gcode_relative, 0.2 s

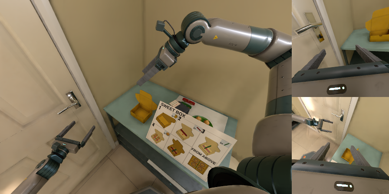R 538 -148 482, 34 55 -77, 86 -52 0, 88. L 625 240 131, 87 -46 -18, -48 -87 -11, 128. Base. Camera 133 -26 755, 69 -23 -69, -32 -95 0

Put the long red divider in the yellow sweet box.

T1 G91 G1 X8.0 Y-34.7 Z-26.6 A-1.6 B1.2 C-1.8 S48.1
T2 G91 G1 X0.0 Y0.3 Z-0.1
